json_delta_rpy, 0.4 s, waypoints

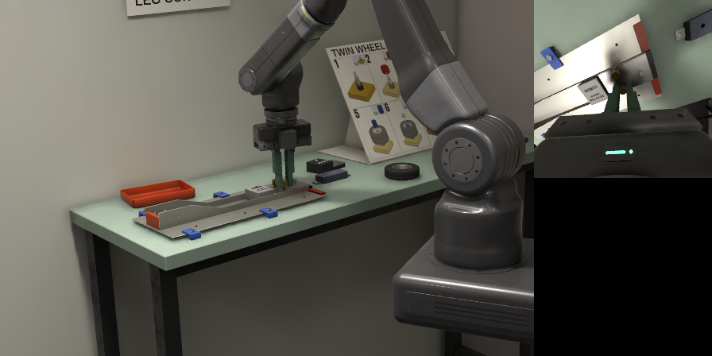R 506 -165 40, 0 0 -100, -70 -71 0, 11. Camera -297 1410 535, 45 -85 -27, -89 -46 -5

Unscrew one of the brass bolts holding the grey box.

{"arm": {"position": {"x": -1.7, "y": -0.8, "z": 4.0}, "rotation": {"roll": 0.0, "pitch": 0.1, "yaw": 11.7}, "grip": 0.00}}
